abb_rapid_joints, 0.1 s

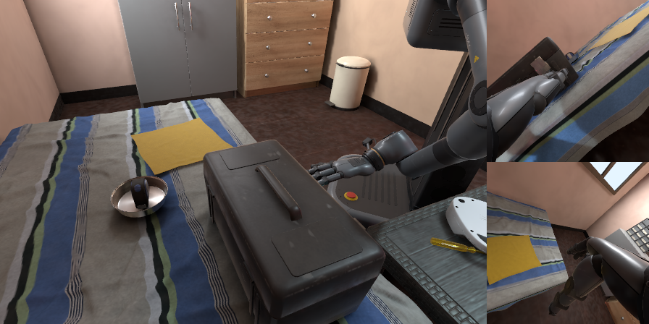R joints 87 44 -56 86 -118 88 -123, 606 3 482, 0 0 -100, 100 0 0, 96, tips 17 -13 122, 29 106 123, 6 107 125, -18 107 121. L joints -19 59 -72 105 -56 -83 142, 227 308 14, 31 22 -92, -73 -56 -38, 28, tips 58 -103 74, 33 -143 96, 6 -152 102, -22 -144 97. Torso joints 397. Camera 218 972 543, 32 -76 -57, -92 -39 0
T_ROB_R: MoveAbsJ [87.0,43.6,-56.3,86.2,-117.9,87.7,-123.0], vmax, fine, tool0;
T_ROB_R: g_MoveTo 96.0;
T_ROB_R: Set_thumb [16.8,-12.7,121.9];
T_ROB_R: Set_index [29.1,106.0,123.5];
T_ROB_R: Set_middle [5.6,107.0,124.6];
T_ROB_R: Set_ring [-18.0,106.8,121.1];
T_ROB_L: MoveAbsJ [-19.2,58.9,-72.1,104.5,-55.9,-83.0,142.1], vmax, fine, tool0;
T_ROB_L: g_MoveTo 27.9;
T_ROB_L: Set_thumb [57.6,-103.1,74.0];
T_ROB_L: Set_index [33.3,-142.6,96.3];
T_ROB_L: Set_middle [5.6,-152.5,102.1];
T_ROB_L: Set_ring [-21.8,-143.9,96.8];
Set_torso [397.2];

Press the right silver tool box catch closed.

T_ROB_L: MoveAbsJ [-20.3,60.1,-71.6,106.9,-57.9,-85.7,141.5], vmax, fine, tool0;
T_ROB_L: g_MoveTo 28.4;
T_ROB_L: Set_thumb [57.7,-103.1,73.9];
T_ROB_L: Set_index [33.6,-142.3,96.5];
T_ROB_L: Set_middle [5.6,-152.8,101.7];
T_ROB_L: Set_ring [-22.0,-143.7,97.3];
